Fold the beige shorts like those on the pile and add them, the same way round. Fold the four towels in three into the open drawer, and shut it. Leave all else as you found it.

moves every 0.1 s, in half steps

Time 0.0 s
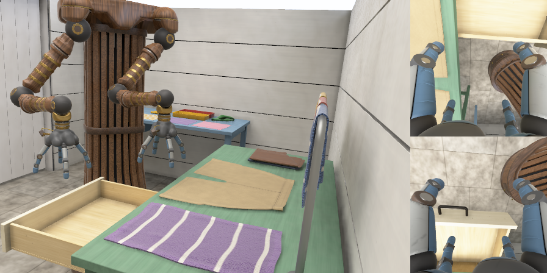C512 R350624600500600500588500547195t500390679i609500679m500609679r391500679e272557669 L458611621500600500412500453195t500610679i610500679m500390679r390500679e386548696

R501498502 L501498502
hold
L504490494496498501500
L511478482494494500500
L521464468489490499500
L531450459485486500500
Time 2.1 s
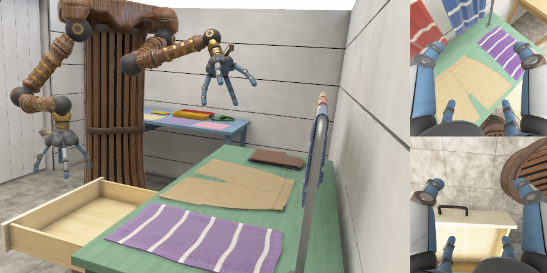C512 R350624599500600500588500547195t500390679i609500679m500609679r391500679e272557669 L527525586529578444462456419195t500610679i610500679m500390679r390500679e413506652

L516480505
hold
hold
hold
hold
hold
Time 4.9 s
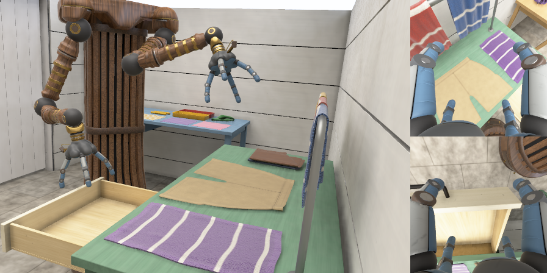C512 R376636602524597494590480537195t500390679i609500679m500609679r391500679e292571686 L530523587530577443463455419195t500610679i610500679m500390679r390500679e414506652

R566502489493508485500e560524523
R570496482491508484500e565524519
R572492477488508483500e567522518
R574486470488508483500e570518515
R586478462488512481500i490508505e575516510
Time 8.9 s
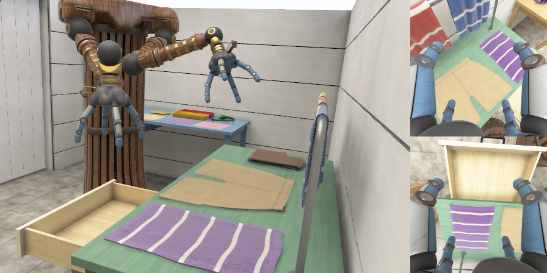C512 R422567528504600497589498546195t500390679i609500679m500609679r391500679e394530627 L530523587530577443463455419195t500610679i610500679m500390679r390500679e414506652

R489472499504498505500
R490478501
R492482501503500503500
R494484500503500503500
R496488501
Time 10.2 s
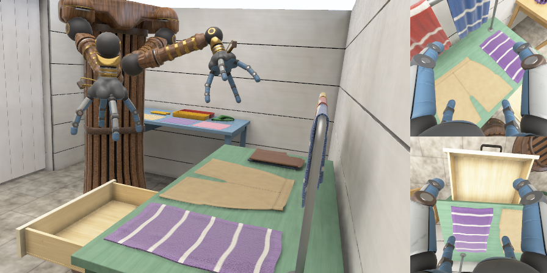C512 R419560528500600500588500547195t500390679i609500679m500609679r391500679e394526623 L530523587530577443463455419195t500610679i610500679m500390679r390500679e414506652

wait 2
L501496504
L503494503
L505490503499498498500
L508486504e515508500
L509480503499500498500e518508498
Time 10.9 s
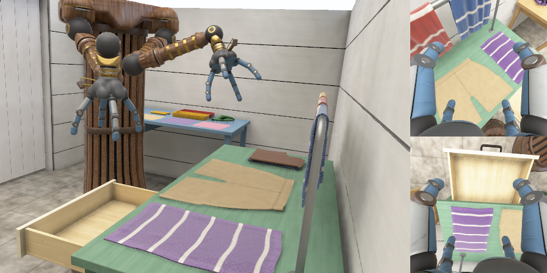C512 R419560528500600500588500547195t500390679i609500679m500609679r391500679e394526623 L531521587531576444463455419195t500610679i610500679m500390679r390500679e415506652

L511478503499500496500e520506498
L513472502498500494500e520506498
L514470504498500494500e522506497
L516466503498498494500e525508498
L516464503498498494500e527506498
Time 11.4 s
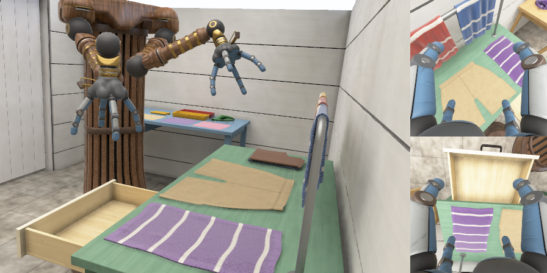C512 R419560528500600500588500547195t500390679i609500679m500609679r391500679e394526623 L535513587536574443461456419195t500610679i610500679m500390679r390500679e419508652

L516462503498500494500e531510498
L516460503498500492500e531510498
L516458503498500492500e534512500
L513456502499500492500e534510500
L514456504501500489500e536512501
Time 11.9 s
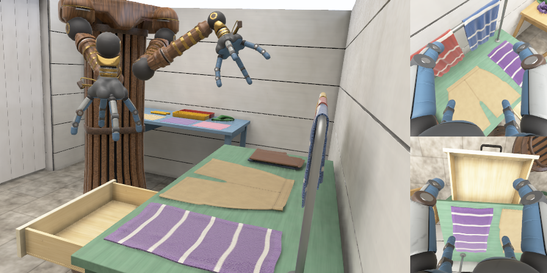C512 R419560528500600500588500547195t500390679i609500679m500609679r391500679e394526623 L539503587540571443459458419195t500610679i610500679m500390679r390500679e427510651

L511454503499500490500e539514502
L509454503499500490500e540512502
L509456503501500489500e541514504
L507458502503502489500e542516505
L503460501503502489500e544516507
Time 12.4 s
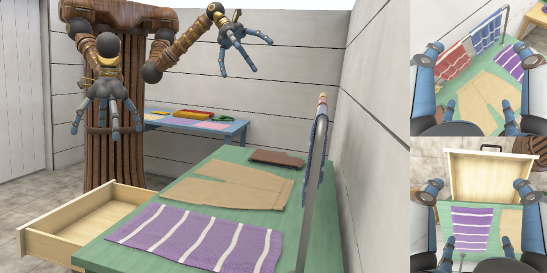C512 R419560528500600500588500547195t500390679i609500679m500609679r391500679e394526623 L542490587548567444454465418195t500610679i610500679m500390679r390500679e437514652

L501462502503500489500e542518507
L498466501503500489500e543518509
L494470500505502488500e545518511
L492476501507504489500e546518512
L492480501509504489500e547520514
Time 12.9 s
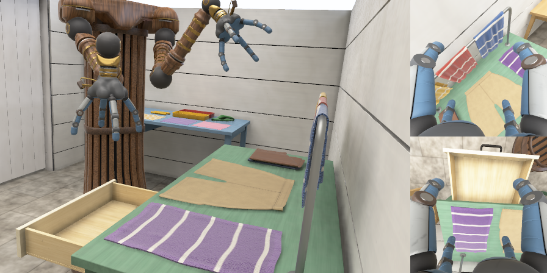C512 R419560528500600500588500547195t500390679i609500679m500609679r391500679e394526623 L541482586554565447450474417195t500610679i610500679m500390679r390500679e448519655

L492482501508502487500e547520516
L492490501510504484500e546524519
L494492502513506481500e549522520
L497496505517508480500e552522523
L502498508520510477500e553524527
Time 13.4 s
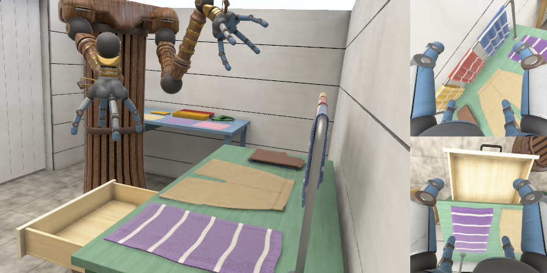C512 R419560528500600500588500547195t500390679i609500679m500609679r391500679e394526623 L539480586563561453443495418195t500610679i610500679m500390679r390500679e460525660

L505504509523514474500e553524529
L507506510524516471500e555526533
L509508510526516471500e555524535
L511508507528518470500e553520535
L509508508527518472500e552518536
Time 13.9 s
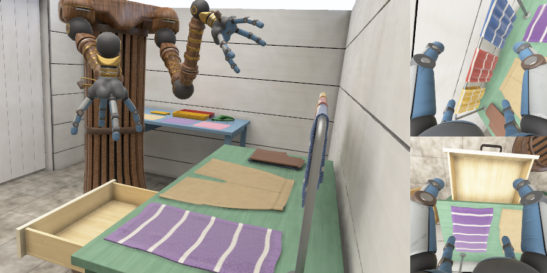C512 R419560528500600500588500547195t500390679i609500679m500609679r391500679e394526623 L542482588573554457435532431195t500610679i610500679m500390679r390500679e475532669

L507504508523518474500e554514537
L504500505520518477500e553510535
L501494504515520481500e555504533
L497490503512520484500e557498532
L495486504510520486500e557492532
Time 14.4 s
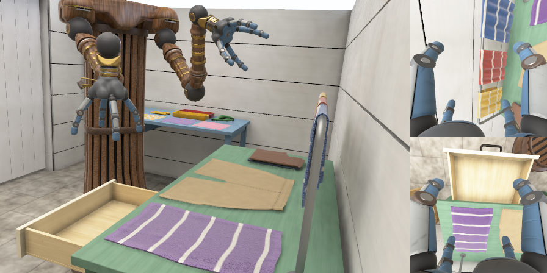C512 R419560528500600500588500547195t500390679i609500679m500609679r391500679e394526623 L543481588575546452434555449195t500610679i610500679m500390679r390500679e490535679

L495484504509520489500e557488532
L493486504507520489500e557488534
L489488506505520490500e558488538
L487494506506520492500e559484540
L486500509508520493500e555484541
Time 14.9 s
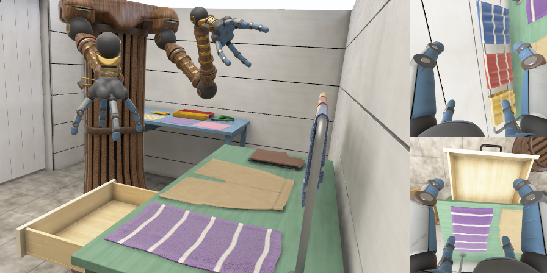C512 R420560528500600500588500547195t500390679i609500679m500609679r391500679e394526623 L540479589570542443433566466195t500610679i610500679m500390679r390500679e505532689

L485510511511520494500e554484544
L483516514513520494500e553484546
L485524518515520495500e549484547
L484532522516518497500e546486550
L485540524516518499500e544486551
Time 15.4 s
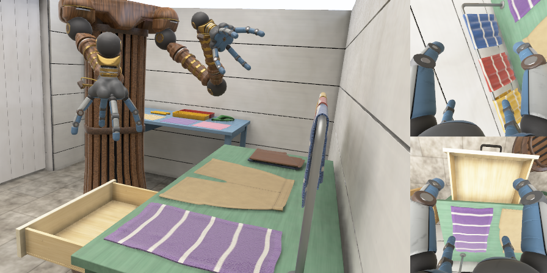C512 R420560528500600500588500547195t500390679i609500679m500609679r391500679e394526623 L536486593562547437433573487195t500610679i610500679m500390679r390500679e519528703

L486546528518516498500e542486554
L487552531519516500500e541484554
L486556536520516502500e537486555
L487560538522514503500e532488553
L488564542522512503500e530486553
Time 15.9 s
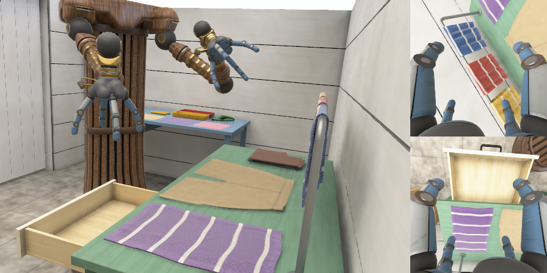C512 R420560528500600500588500547195t500390679i609500679m500609679r391500679e394526623 L533503602554558439433573510195t500610679i610500679m500390679r390500679e529525719

L488568546522512503500e529486556
L487568550523512505500e524486555
L486568555523512507500e522486554
L487570557523510507500e519488553
L487570559524508509500e518488551
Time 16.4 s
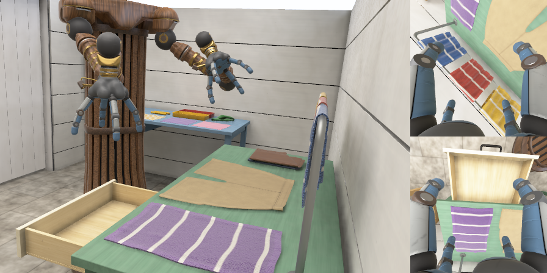C512 R420560528500600500588500547195t500390679i609500679m500609679r391500679e394526623 L530523616545572447432566531195t500610679i610500679m500390679r390500679e536522736

L486566561524508509500e516488549
L485566564522508510500e512488549
L483562564522506510500e512490549
L484560566522506510500e508490544
L484558566521504512500e505490542
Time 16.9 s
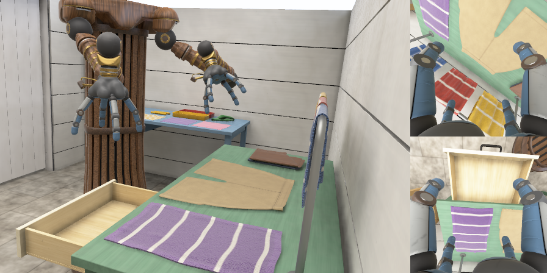C512 R420560528500600500588500547195t500390679i609500679m500609679r391500679e394526623 L526542634536584460430553548195t500610679i610500679m500390679r390500679e539520751

L481554565519504513500e505490541
L480548563518504511500e504490539
L482546562518504509500e501494535
L482542561518502509500e502492533
L480538557516502512500e501492529
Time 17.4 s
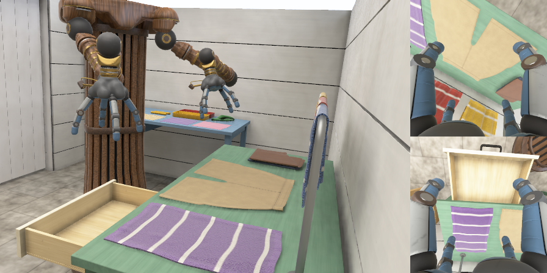C512 R420560528500600500588500547195t500390679i609500679m500609679r391500679e394526623 L522555650527592471427539556195t500610679i610500679m500390679r390500679e540518764

L479534553514502510500e500492527
L481530550514502510500e500494525
L482526548513500508500e500494521
L482522543511500509500e500496519
L483520539511502507500e499496517
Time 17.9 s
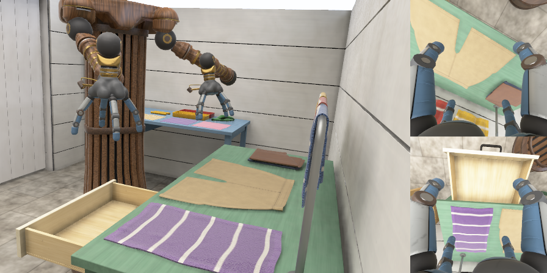C512 R420560528500600500588500547195t500390679i609500679m500609679r391500679e394526623 L517564665518597483425525561195t500610679i610500679m500390679r390500679e539517772

L486516534508502506500e498496513
L486514530508500506500e499496511
L489512525506500504500e501496508
L491508518505500503500
L490506516503500503500
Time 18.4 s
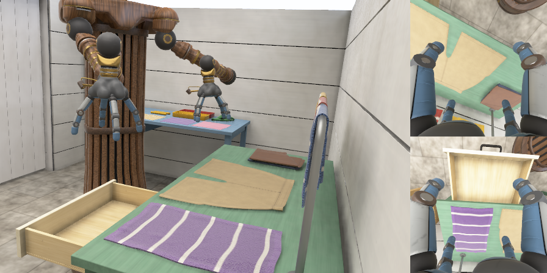C512 R420560528500600500588500547195t500390679i609500679m500609679r391500679e394526623 L514568672514598488425519563195t500610679i610500679m500390679r390500679e539516777

R496498501 L493502511503500503500
L496500506
hold
hold
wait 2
L493496498
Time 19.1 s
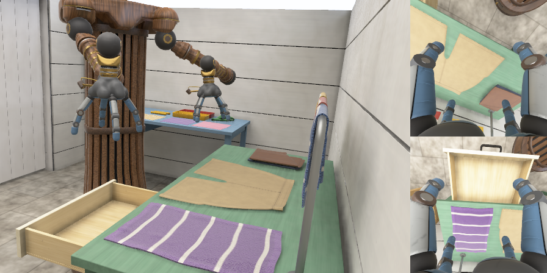C512 R420560528500600500588500547195t500390679i609500679m500609679r391500679e394526623 L514568673513599489424517563195t500610679i610500679m500390679r390500679e539516777

hold
hold
hold
B501500501
B505501503
B511502508
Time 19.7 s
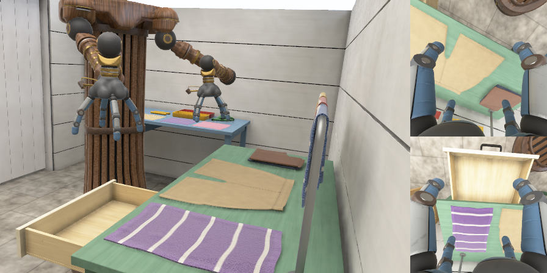C512 R421560528500600500588500547195t500390679i609500679m500609679r391500679e395526623 L514568673513599489424517563195t500610679i610500679m500390679r390500679e539516777

B517503512
B523505517
B529506520
B533507524
B537508527
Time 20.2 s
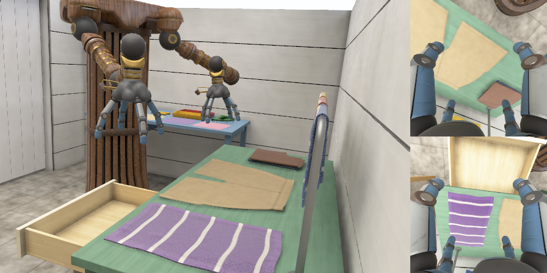C512 R444560521500600500585500553195t500390679i609500679m500609679r391500679e412526613 L528568671514599490420517558195t500610679i610500679m500390679r390500679e545516777

B540509530
B543509531
B544510532
B545510533
B544510533
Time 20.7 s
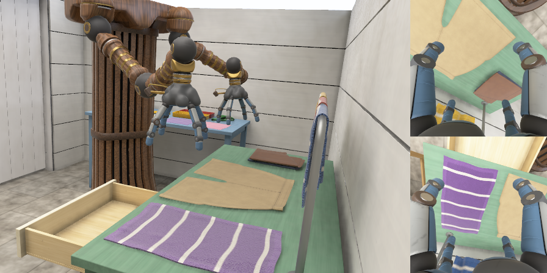C512 R486560513500600500578500563195t500390679i609500679m500609679r391500679e443526601 L551568672515599492414517548195t500610679i610500679m500390679r390500679e556516779

B543510532
B541509530
B538508528
B534507525
B530507522
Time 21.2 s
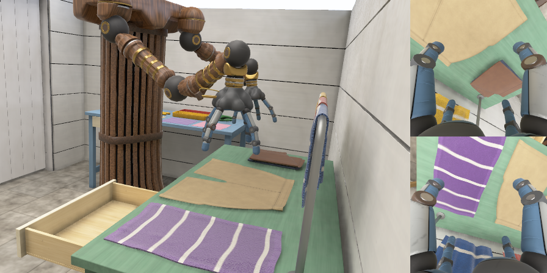C512 R526560510500600500570500571195t500390679i609500679m500609679r391500679e474526593 L573568675516599494409517538195t500610679i610500679m500390679r390500679e566516783

B525505518
B520504514
B514503510
B507502506
hold
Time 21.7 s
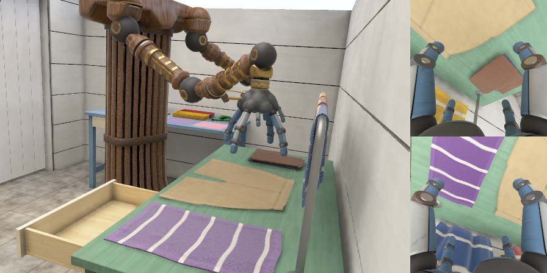C512 R544560510500600500567500574195t500390679i609500679m500609679r391500679e487526590 L583568678516599494407517533195t500610679i610500679m500390679r390500679e570516785

hold
hold
hold
hold
hold
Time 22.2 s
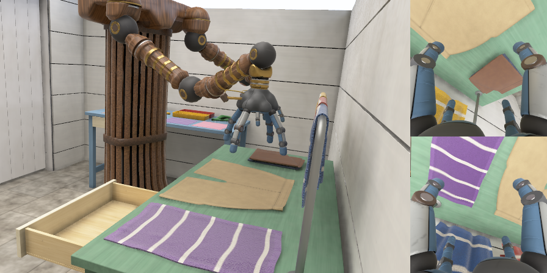C512 R544560510500600500567500574195t500390679i609500679m500609679r391500679e487526590 L582568678516599494407517533195t500610679i610500679m500390679r390500679e570516784

hold
hold
hold
Le510486497
Le519466500
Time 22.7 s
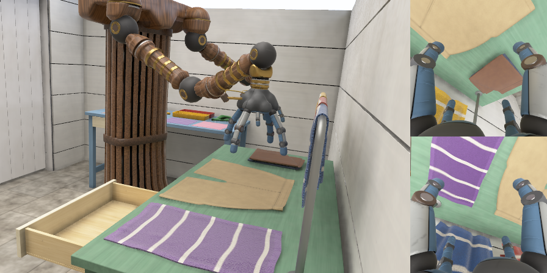C512 R544560510500600500567500574195t500390679i609500679m500609679r391500679e487526590 L582568678516599494407517533195t500610679i610500679m500390679r390500679e571515785

Le523452501
Le523446501
Le523444501
Le524442496
Le522444497
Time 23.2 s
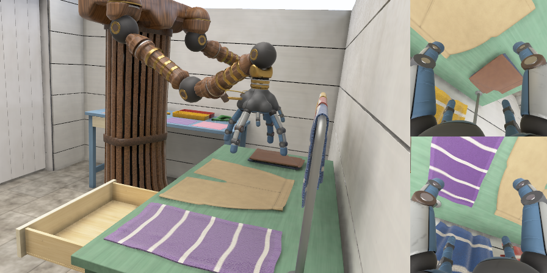C512 R544560510500600500567500574195t500390679i609500679m500609679r391500679e487526590 L582568678516599495407517533195t500610679i610500679m500390679r390500679e577500786

Le520446496
Le520442491
Le520442489
Le517446488
R497500509t500506500i495500500m500495500r505500500e507496508 L499500498t500494500i494500500m500506500r506500500e513466489
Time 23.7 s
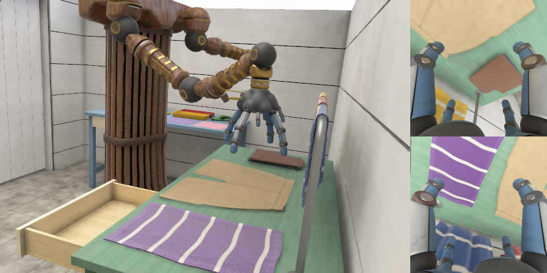C512 R544560510500600500567500574195t500390679i609500679m500609679r391500679e487526590 L582568678516599495407517533195t500610679i610500679m500390679r390500679e582485784

R495506525500498500500t500511500i489500500m500489500r511500500e516502531 L502504493t500489500i489500500m500511500r511500500e505502490
R496512539t500512500i489500500m500489500r512500500e519508546 L501510491t500489500i488500500m500512500r512500500e503522489
R494514546500498500500t500509499i490500499m500489499r511500499e517512551 L503512491501500502500t500491500i489500500m500511500r511500500e505520484
R493514549500498500500t500506499i490500499m500489499r511500499e515512552 L505512488t500494500i489500500m500511500r511500500
R493516551501496502500t500505500i490500500m500489500r511500500e513512555 L504512486t500495500i489500500m500511500r511500500
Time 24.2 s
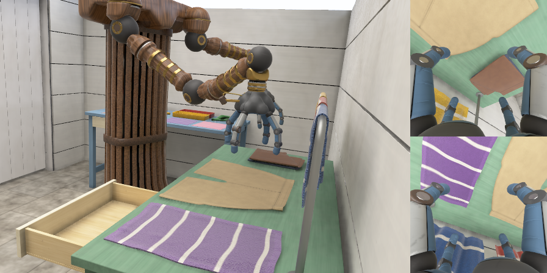C512 R543563520501600500566500576169t500405679i594500679m500593679r407500679e491530603 L584571675515599495407516534169t500595679i594500679m500406679r406500679e583487782

R493518555t500505500i488500500m500488500r512500500e512514557 L505514484500500500500t500495500i489500500m500511500r511500500
R494518559501498502500t500507500i488500500m500487500r513500500e508516558 L505514484501502502500t500493500i489500500m500511500r511500500
R492518561500496500500t500508500i489500500m500488500r512500500e504516559 L505514484t500492500i489500500m500511500r511500500
R493518563t500509500i488500500m500488500r512500500e503516560 L507516483t500491500i489500500m500511500r511500500
R492520568501496502500t500509500i488500500m500488500r513500500e501516561 L507518483501500502500t500491500i488500500m500512500r512500500
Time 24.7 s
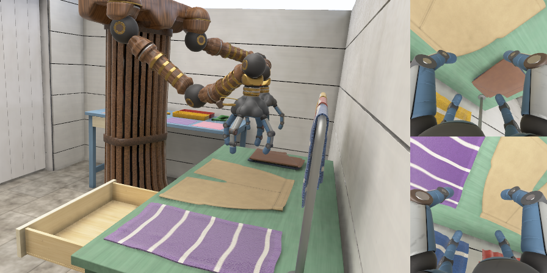C512 R542569536501600500563500577141t500415679i578500679m500576679r424500679e492536621 L586575671514599495407515534142t500585679i577500679m500423679r423500679e585490777

R493522570501496502500t500509500i488500500m500488500r512500500e497516562 L509518482t500491500i488500500m500512500r512500500
R492522572501496502500t500509500i488500500m500488500r512500500e493518563 L508518480t500491500i488500500m500512500r512500500
R492522574501496502500t500509500i488500500m500488500r512500500e491520562 L508518480500500500500t500491500i488500500m500512500r512500500
R493524576503496501500t500510500i488500500m500488500r512500500e486520561 L508518479501500502500t500491500i488500500m500512500r512500500
R492524578502496499500t500511500i488500500m500488500r512500500e485516564 L508520480t500489500i488500500m500512500r512500500
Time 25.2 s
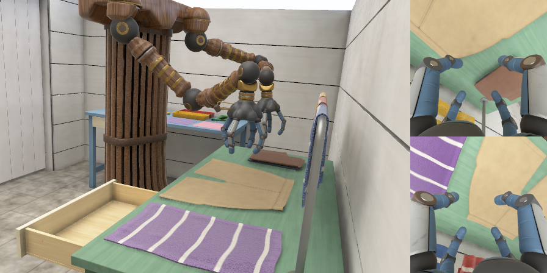C512 R541575556500600500560500580109t500429679i560500679m500559679r442500679e489542639 L589581666512599496407512534111t500571679i560500679m500440679r440500679e586493771

R492524580500496500500t500512500i488500500m500488500r512500500e492504578 L510520478500502500500t500488500i488500500m500513500r512500500
R493526582501496502500t500512500i488500500m500488500r512500500e500488590 L510520478501502502500t500488500i487500500m500513500r513500500
R493524584501496502500t500512500i488500500m500488500r512500500e506474597 L510522480t500487500i487500500m500513500r513500500
R492526585501494502500t500512500i487500500m500488500r512500500e495480590 L510522480t500487500i487500500m500513500r513500500
R492526585501494502500t500512500i489500500m500494500r505500500e477502573 L510522478500500500500t500487500i493500500m500506500r507500500
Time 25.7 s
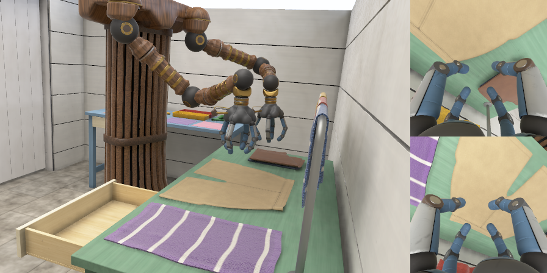C512 R540582576501600500557500582077t500446679i544500679m500543679r458500679e486541665 L592587660510599497407511535078t500554679i544500679m500457679r456500679e588496764

R492526585501496502500t500512500i494500500m500495500r505500500e465516560 L509522476501500502500t500487500i494500500m500506500r506500500
R490526585501496502500t500512500i496500500m500496500r503500500e458520553 L509522476501502502500t500487500i496500500m500504500r504500500
R490526585502494499500t500502500i495500499m500495499r505500499e456518552 L512520477t500494497i489500496m500511496r511500496
R492528587502494499500t500508497i484500494m500483494r517500494e455516550 L510522478501500502500t500498500i498500500m500502500r502500500
R493528588t500504500i499500500m500499500r501500500e456514546 L510522478501500502500t500497499i497500499m500504499r503500499
